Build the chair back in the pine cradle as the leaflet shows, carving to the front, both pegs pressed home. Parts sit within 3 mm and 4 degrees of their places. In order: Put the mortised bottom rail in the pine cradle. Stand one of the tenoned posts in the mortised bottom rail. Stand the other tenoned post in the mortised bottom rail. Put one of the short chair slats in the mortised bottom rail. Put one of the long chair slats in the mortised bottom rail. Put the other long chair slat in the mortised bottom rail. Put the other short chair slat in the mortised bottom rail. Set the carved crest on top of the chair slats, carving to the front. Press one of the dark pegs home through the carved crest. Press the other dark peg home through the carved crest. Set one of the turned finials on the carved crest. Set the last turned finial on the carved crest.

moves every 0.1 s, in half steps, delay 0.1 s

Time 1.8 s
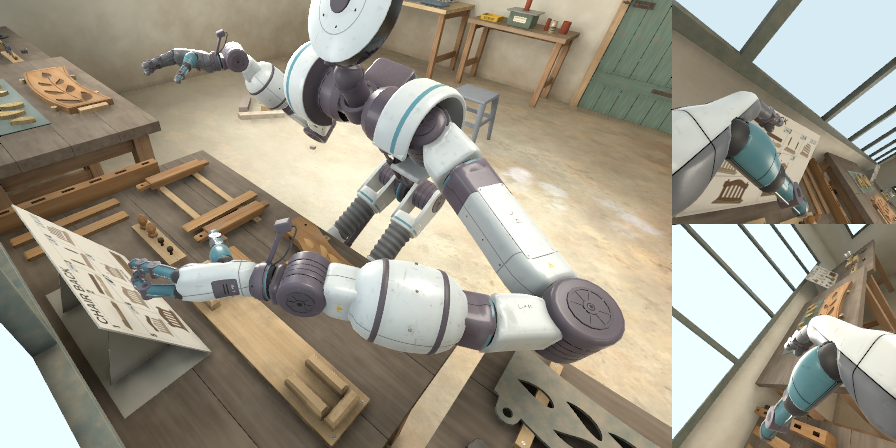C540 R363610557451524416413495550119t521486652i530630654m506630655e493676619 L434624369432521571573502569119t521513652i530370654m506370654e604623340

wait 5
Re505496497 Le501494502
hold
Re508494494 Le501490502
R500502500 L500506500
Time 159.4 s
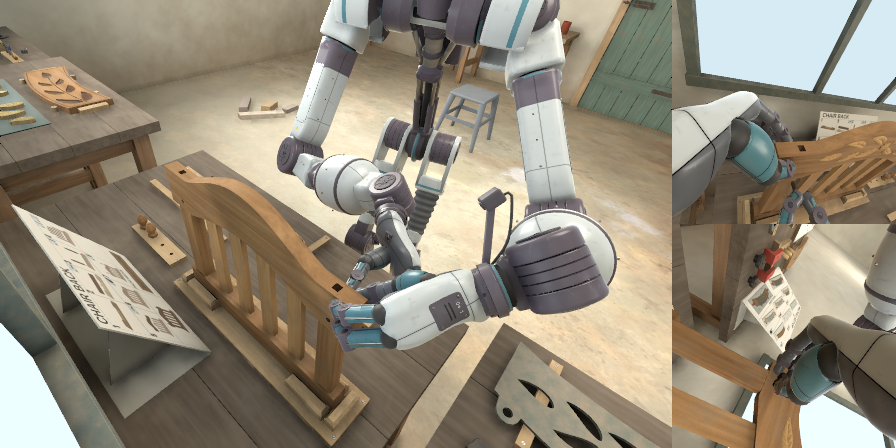C540 R518617347428502430570500428005t521543653i534569655m509567655e480645497 L511606330443565550566500575023t521464653i534420655m509420654e627621400

R489498492t501506498i498495498m500498499 Lt501489497i499506498m500505498
R489498492
R491498491498500501500 Lt500490498m500504499
R494498492
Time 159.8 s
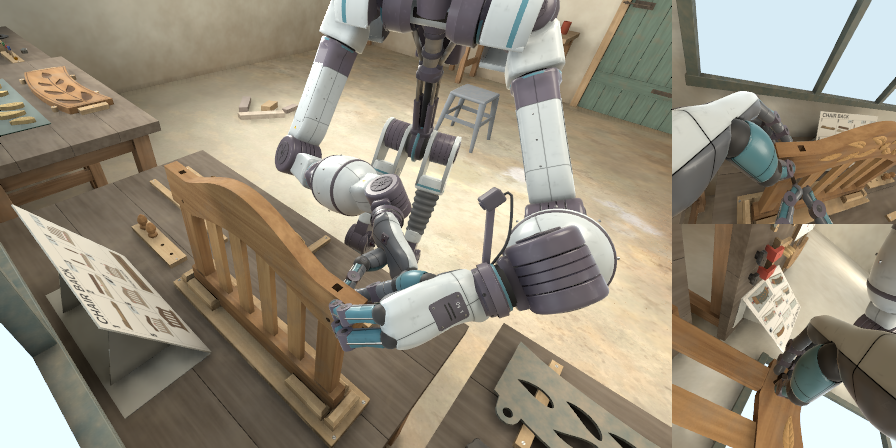C540 R516617345429500430570500429005t521543653i534570655m509567655e479645496 L511606330443565550566500575023t521464653i533420654m509420654e627621400

R493500490 Lt501488497m499505498
R491500491
R489500490 Lt500489497
R490500489
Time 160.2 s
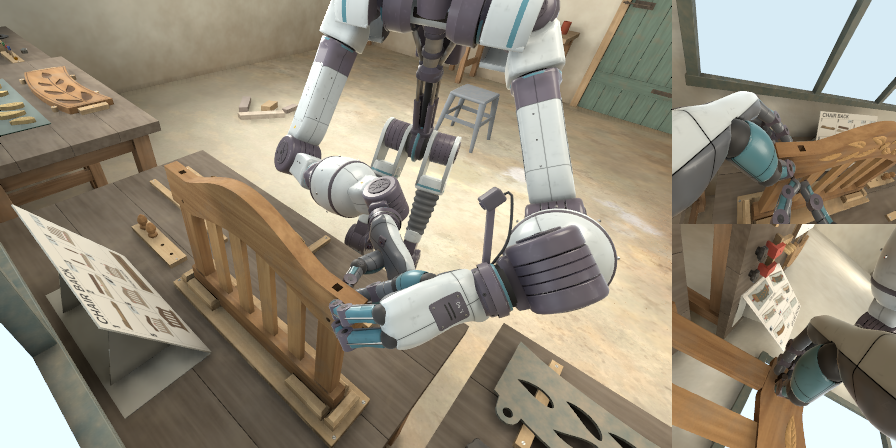C540 R514617343429499430570500429005t521543653i533570655m509567655e479644496 L511606330443565550566500575023t521464653i533420654m509420654e627621400

R491500491
Rt501508498i499494498m500499500
Lt501488497i499508498m500507498
Rt502509497m500498499 Lt501487497
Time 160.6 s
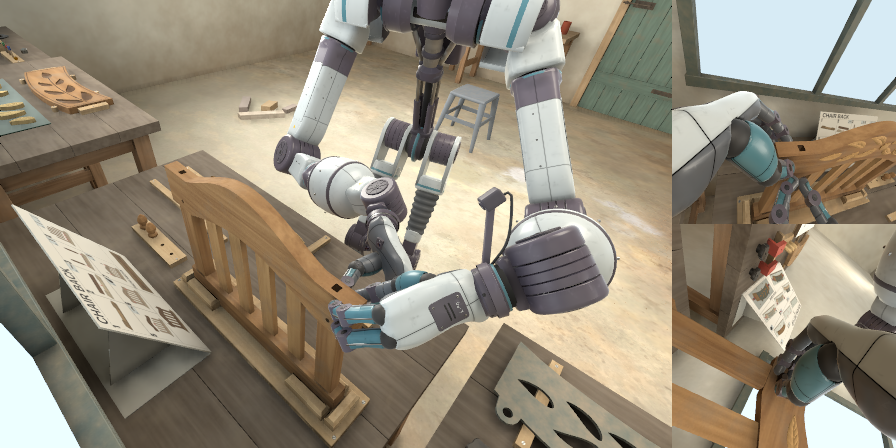C540 R513617342429499430570500429005t521543653i534569655m509567655e478644495 L511606330443565550566500575023t521463653i533419654m509419654e627621400

hold
Rt501507498i499495498m500498499 Lt501488497
Rt500502500i500498500m500499500
Rt500499500i500501500m500501500 Lt500490497
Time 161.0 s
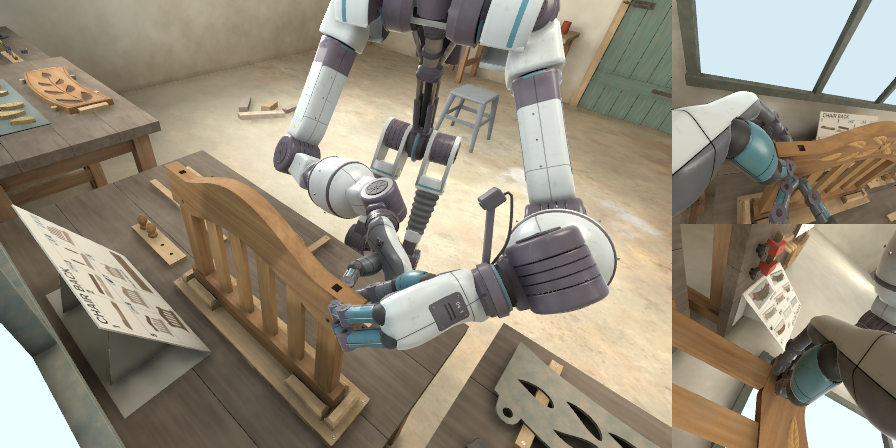C540 R513617342429499430570500429005t521543653i534569655m509567654e478644495 L511606330443565550566500575023t521463653i533419654m509419654e627621400

Lm499506498
Rt500499500i499501500m500502500 Lt500491498i500507499
R500500500t500499500i500501500 Lt501490498
Rt500497500i500503500m500504501 Lt501489497
Rt500494500i500508499m500510500
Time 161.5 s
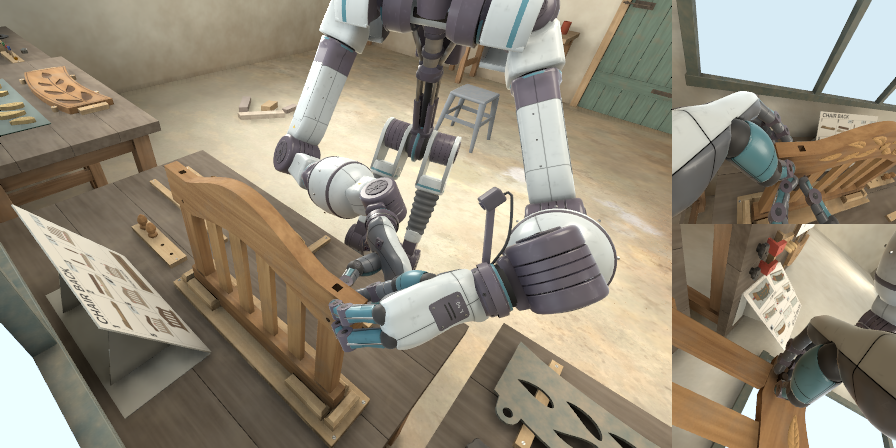C540 R513617342429499430570500429009t521541653i534571655m509568654e478644495 L511606330443565550566500575024t521464653i534420655m509420654e627621400

Ri499508499m500512500 Lt500491498i499505499m500504499
Rt501498500i500505500m500507500 Lt500493499i499504499m500503499
Rt501501500i500501500
Rm500499500 Lt500494499i499503499m500502499
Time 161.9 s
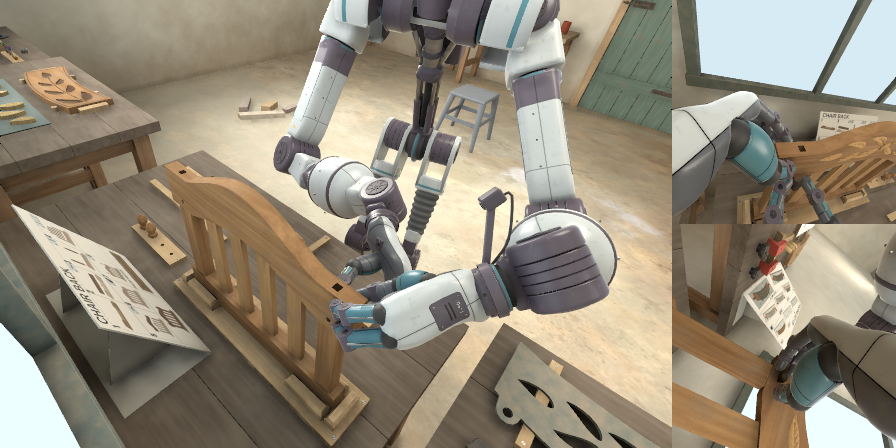C540 R513617342429499430570500429023t521536653i533579654m509579654e478644495 L511606330443565550566500575024t521464653i534420655m509420654e627621400

R501500502i500499500 Lt500495499
R509500509t500501500 Lt500496499i500502499m500501499
R514500515500498500500
R519500520502494499500
R513500518502492499500 Lt500493498i500504499m500503499
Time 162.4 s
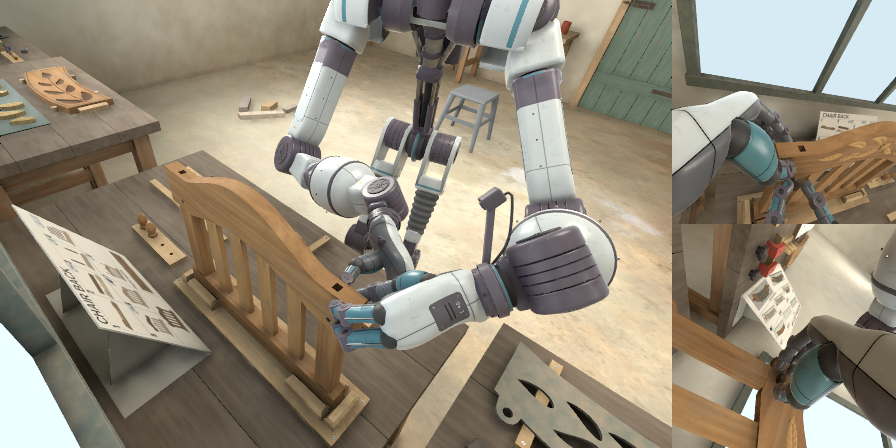C540 R515617344429499429571500429021t522538653i534578655m509579655e479644496 L511606330443565550566500575025t521465653i534420655m509420654e627621400

R509500514501492497500 Lt500490498i499506499m500505499
R506500508501492497500 Lt500488497i499507498m500506498
R504500505 Lt501487497
Lt501488497m500505498
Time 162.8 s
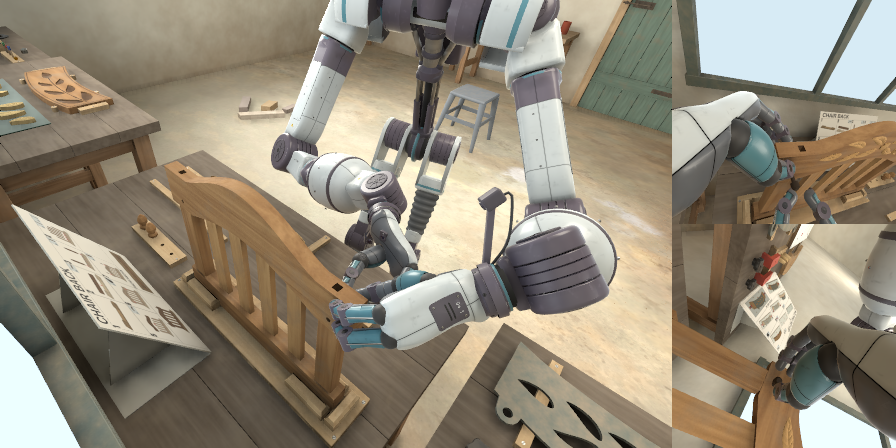C540 R517617347433501426574499433020t522538653i534578655m509579655e475644498 L511606330443565550566500575024t521464653i534420655m509420654e627621400

Lt500490498i499505499m500504499
Rt500501500i500499500m500498500
Rt500504500i500495500m500495500
Lt500491498
Rt500504500i500495500m500495500 Lt500493498i500504499m500503499
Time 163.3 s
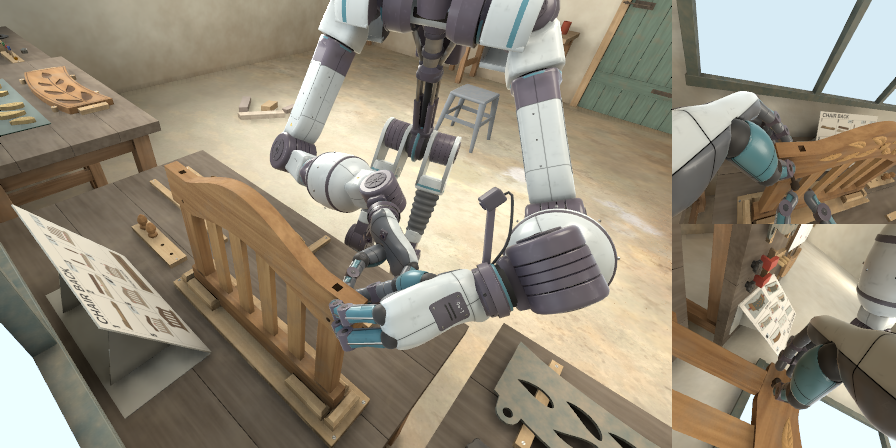C540 R517617347434501425575499434018t522539653i534577655m509577655e475644498 L511606330443565550566500575024t521464653i534420655m509420654e627621400

Rt500504500i500495500m500495500 Lt500495499i500503499m500502499
Rt500504500i500495500m500495500 Lt500496499
Rt500504500i500495500m500495500
Rt500504500i500494500m500495500 Lt500494498
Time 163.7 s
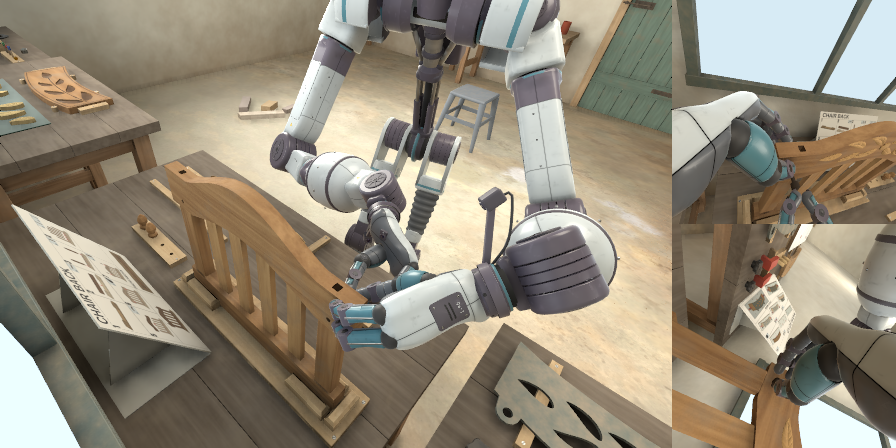C540 R517617347434501425575499434006t522544653i534570655m509570655e475644498 L511606330443565550566500575024t521465653i534420655m509420654e627621400

Rt499504500m500495500 Lt500492498i499504499m499503499
Rt499504500 Lt500491498i499505499
R499500498t500504500 Lt501487497i499506498m499505498
R496500495t501508497i499495498m500496497 Lt501486497i499507498m500506498
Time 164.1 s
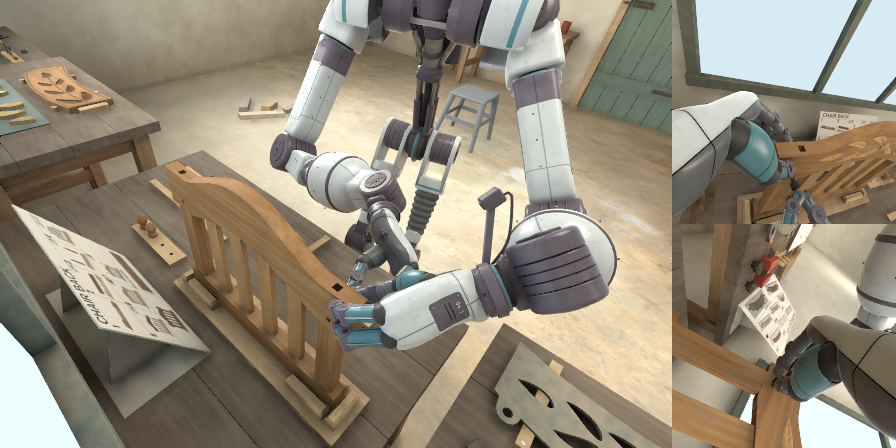C540 R517617347434501425575499434000t521548653i534565655m509565655e475644498 L511606330443565550566500575024t521464653i534420655m509420654e627621400

R492500493t502521492i497489496m499490495
R489500487t504532485i496483493m498484491
R487502486t503526488i496487494m499488493 Lt501488497
R486502485t503518492i497492496m498492496 Lt500489497m500505498
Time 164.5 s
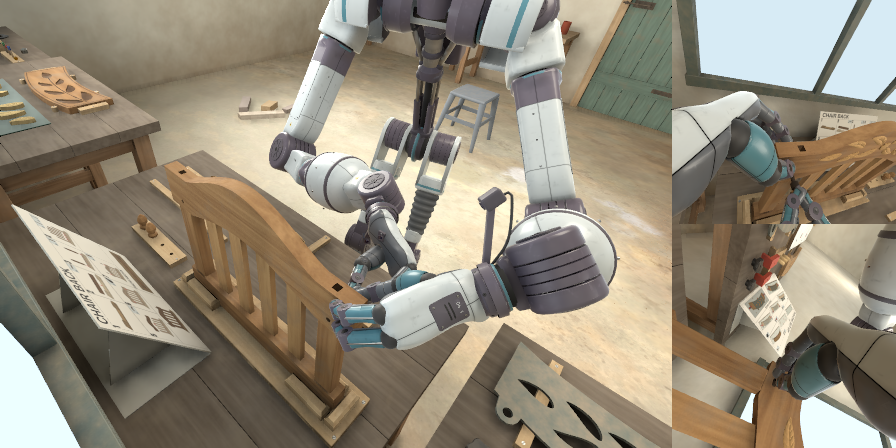C540 R516617345434501425575499434000t521553652i534562654m509562653e474643497 L511606330443565550566500575023t521464653i533420654m509420654e627621400

R483502484t501507497i498498499m497498499 Lt500491498i499506499
R481502480t503523490i497489495m497491495 Lt500492498m500505498
R481500480t505533483i496483492m498485491
R482502482 Lt500495498i500507498m499506498
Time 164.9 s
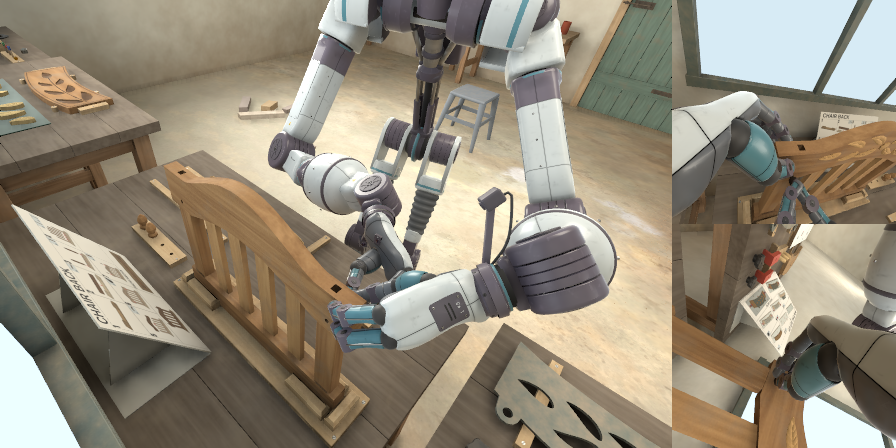C540 R514617343434501425575499434000t521554651i534563654m508562653e474642496 L511606330443565550566500575024t521462653i534418655m509418655e627621400

R483502484 Lt500496499
Ri493486493e489492492
Rt503529486i492486494m496486492 Lt501492498i499511497m500509497
Rt502525489i493488495m496488494 Lt501488497i498513497m500511496
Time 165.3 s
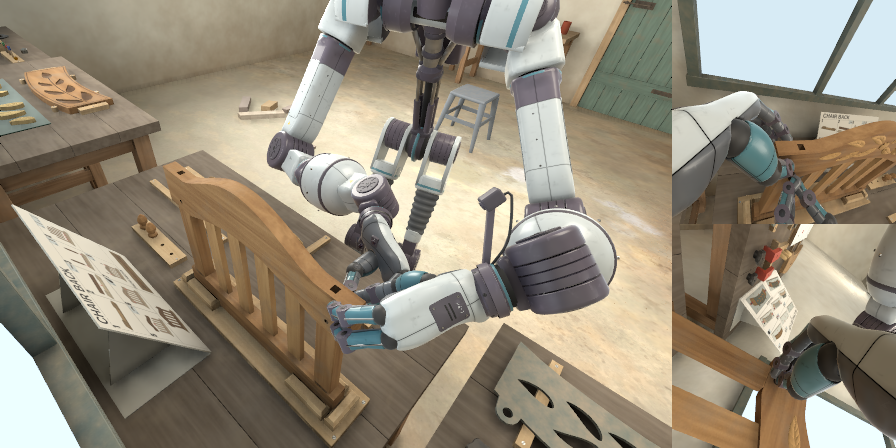C540 R513617342434501425575499434000t523555651i537561653m511561653e473642495 L511606329442565550566500575024t521461653i534417655m509417655e627621400

Rt501521491i494489496m497490495
Rt502516494i495490496m500492496 Lm499511496
R496500495t502511496i496492497m501494498 Lt500494498i499507498m499506498
R501500502t501507497i498493497m500496498 L504500503t500501500i501500500m500501500
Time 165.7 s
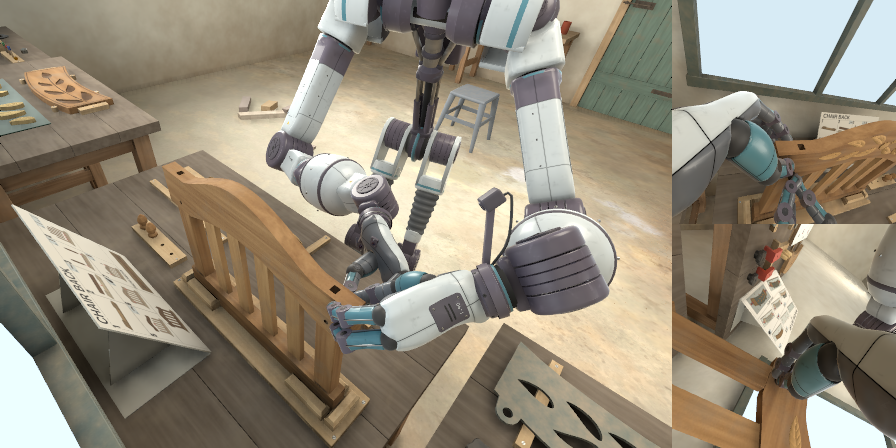C540 R513617342434501425575499434000t522555651i534563655m508561653e473642495 L511606329442565550566500575023t521461653i534417655m509417655e627621400

R507502510t500502499i499498498m500500499 Li500499500m500499500
R514502515t500503499i499497498
R522502532t501507498i498496498m500498498 L502498499t500500499i500499500m500498500
R526502550500502500500t501508497i498494498m499497498 Lt500501500i500498500
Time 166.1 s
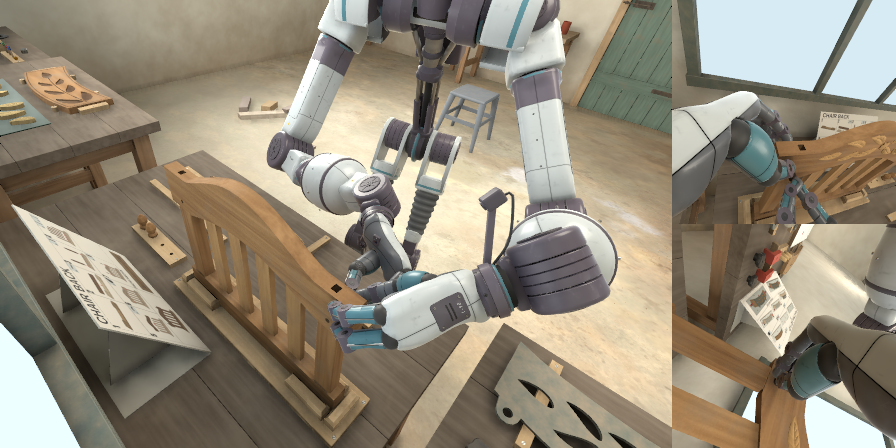C540 R514617343434501425575499434000t522554652i534564654m509562653e473642496 L512606330443565550566500575026t521463653i534416655m509416655e627621400

R507508565501508497500t500504498i499497498m499499499 Lt500505500i500495500m500495500
R470514570503516492500t500491501i501509501m500511501e503522561 Lt500511501i500493500m500492500
R432520571506522488500t499476502i502519501m501522502 L505494496t500513500i500492499m500491499
R412522567506524488500t499472502i500523500m501527502 L514482487m500495499
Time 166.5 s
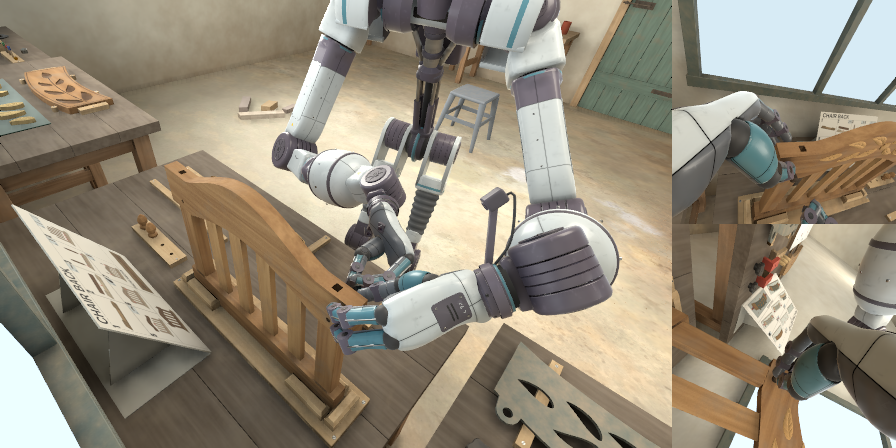C540 R515619355430503428572498430000t522554651i534566654m508564653e475646505 L512606330443565550566500575036t521468653i534412655m509412655e627621400

R410522566506526488500i499518500 L535472481498500501500t500505500m500498500
R413524569506526486500t500490500 L566464484494500501500
R420524574506528486500e502512564 L590472503485498501500i499500500
R425522579506528486500e504510563 L603486528474494501500
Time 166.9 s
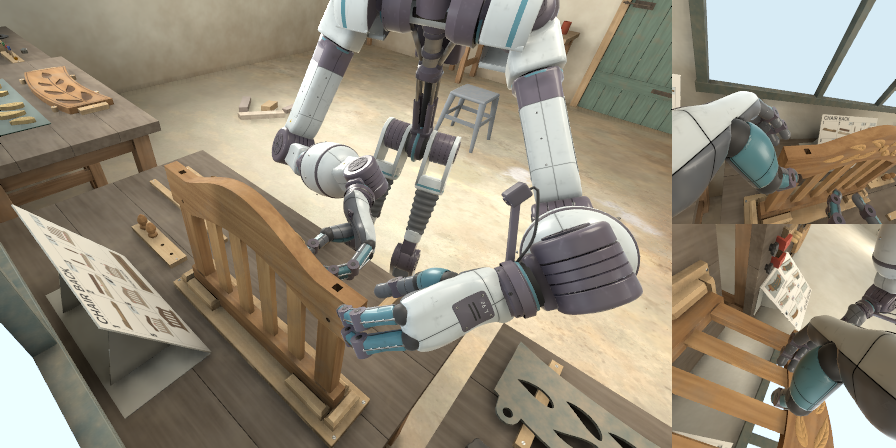C540 R497624369421513441559495420042t521527653i534589655m509590655e473649519 L518601327443565549566501575051t521477653i534406654m509406654e631619398

R426520582505530487500e508510563 L604504550467492500500e604534572
R425520583505530487500 L606506553464492500500
R425520583505530487500 L608502548464494500500
R424520581505530487500 L609500543465494501500
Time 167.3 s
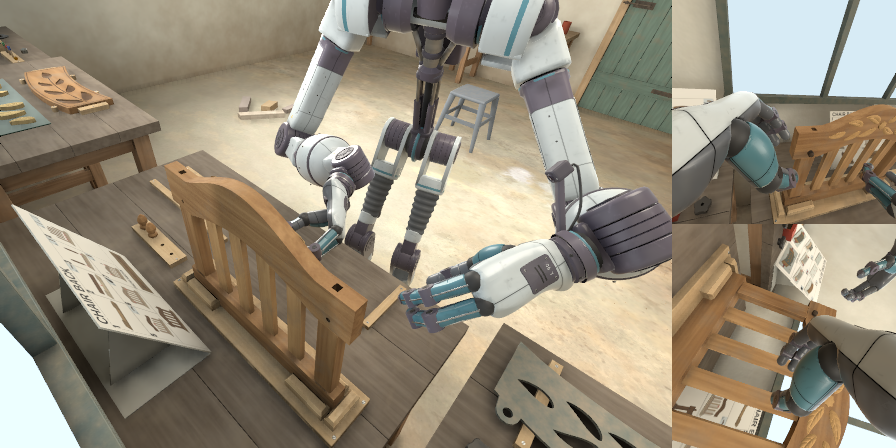C540 R481629386413524457543493410044t521526653i534590655m509591655e473650532 L539600333440574531562518577051t521478653i533406654m509406655e651624411

R423520580505530487500 L609500541465494501500
R422520578505530487500e503500552 L609500543465494501500e579520604
R419522577504530489500e498496550 L609502545464494500500e567524612
R414522575504530489500 L607506546464494500500e557526621
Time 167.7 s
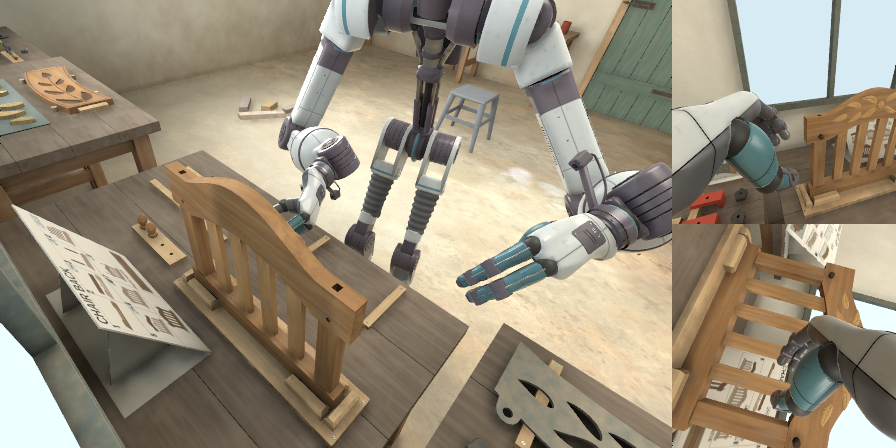C540 R466633402409534474525493403044t521526653i534590655m509591655e474651544 L562600340439579508557537573051t521478653i533406654m509406655e670627430

R413524573503530488500 L605508547465494501500e546528627
R411522570503530488500 L608510548465494501500e531528634
R410526566504528489500 L608512550465492501500e520530637
R406522563502528490500 L608510548462492500500e507528639
